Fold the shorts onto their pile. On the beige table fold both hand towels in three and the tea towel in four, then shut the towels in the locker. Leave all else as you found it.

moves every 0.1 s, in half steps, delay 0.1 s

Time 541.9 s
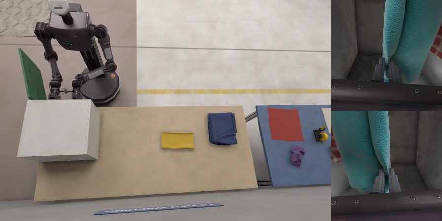C570 R317911380506517402501402483007e283925516 L360911382506517402499599517008e420911492

R507498441e523488446 L507496441
R508498441e525486445 L508496441
R509496447e521482448 L509496445
R505496469 L507498467
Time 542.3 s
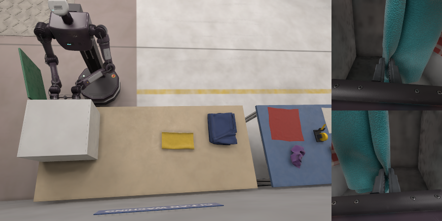C570 R319911367506517402501402483007e287922504 L361911369506517402499599517008e416908487

L503496492
hold
R501496506
hold
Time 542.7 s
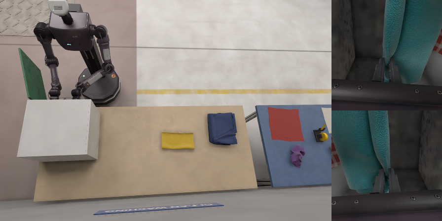C570 R319911362506517402501402483007e289921501 L362911364506517402499599517008e415906486

hold
R502500498 L502500500
R500500498 L502500498
R500498500
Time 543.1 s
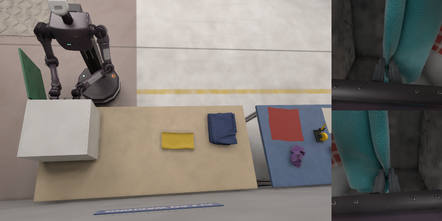C570 R320911362506517402501402483007e289921500 L362911364506517402499599517008e415906486

L500496502
hold
hold
hold
